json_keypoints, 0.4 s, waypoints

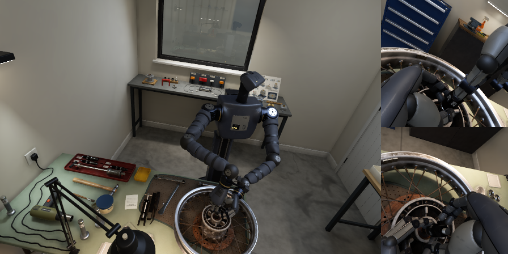R 643 -235 218, -17 20 -97, 62 -74 -26, 36, tips 15 21 125, 23 73 125, 7 72 125, -10 40 66, -21 39 59. L 640 -225 170, 15 -91 -40, -98 -17 3, 17, tips 15 -32 123, 23 -64 126, 6 -63 124, -10 -42 56, -22 -41 51. Base. Camera 1316 -570 1157, -83 16 -54, 12 99 11
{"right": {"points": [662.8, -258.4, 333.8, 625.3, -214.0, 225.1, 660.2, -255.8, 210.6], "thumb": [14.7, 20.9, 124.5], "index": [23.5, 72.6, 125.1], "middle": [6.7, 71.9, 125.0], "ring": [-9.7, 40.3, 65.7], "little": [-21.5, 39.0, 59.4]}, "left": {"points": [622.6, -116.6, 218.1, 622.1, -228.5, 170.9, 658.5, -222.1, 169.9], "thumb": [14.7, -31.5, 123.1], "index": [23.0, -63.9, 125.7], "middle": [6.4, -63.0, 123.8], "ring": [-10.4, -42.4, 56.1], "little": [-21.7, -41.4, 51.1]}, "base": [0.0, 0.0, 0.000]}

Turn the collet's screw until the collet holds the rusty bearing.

{"right": {"points": [673.6, -237.5, 333.3, 615.4, -232.5, 224.7, 670.0, -237.7, 210.1], "thumb": [14.8, 21.0, 124.5], "index": [23.4, 72.9, 124.5], "middle": [6.7, 72.0, 125.0], "ring": [-9.8, 40.2, 65.8], "little": [-21.3, 39.0, 58.8]}, "left": {"points": [622.7, -116.3, 216.5, 629.6, -226.8, 168.8, 651.3, -222.9, 168.2], "thumb": [18.8, -61.5, 110.0], "index": [21.3, -47.7, 120.3], "middle": [5.4, -47.1, 115.2], "ring": [-10.5, -42.0, 56.2], "little": [-21.1, -40.7, 51.4]}, "base": [0.2, 0.0, 0.000]}
